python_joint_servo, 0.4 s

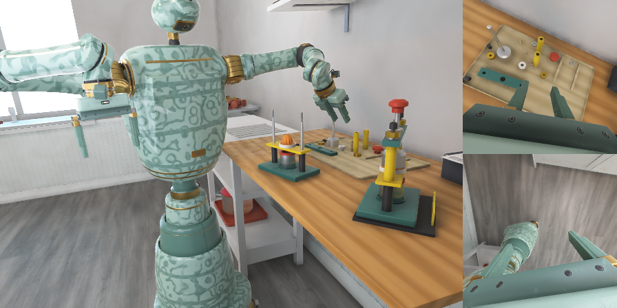R joints 136 81 -120 134 -116 113 -165, 327 -335 1080, 1 0 -100, 0 -100 0, 110. L joints 113 63 -115 115 112 -127 -2, 442 429 1038, 8 57 -82, 99 -13 0, 45. Torso joints 352. Base. Camera 1056 -507 1241, -78 56 -28, 60 80 -7
right.servo_j([2.381, 1.409, -2.096, 2.347, -2.026, 1.966, -2.873])
right.gripper.move(0.110)
left.servo_j([1.967, 1.100, -1.999, 1.999, 1.961, -2.222, -0.041])
left.gripper.move(0.045)
torso.move(0.352)
base.move(0.000, 0.000, 0.000)

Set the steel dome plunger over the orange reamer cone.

right.servo_j([2.386, 1.420, -2.096, 2.354, -2.032, 1.974, -2.879])
left.servo_j([1.971, 1.103, -2.001, 2.010, 1.963, -2.226, -0.034])
base.move(-0.005, -0.004, 0.017)
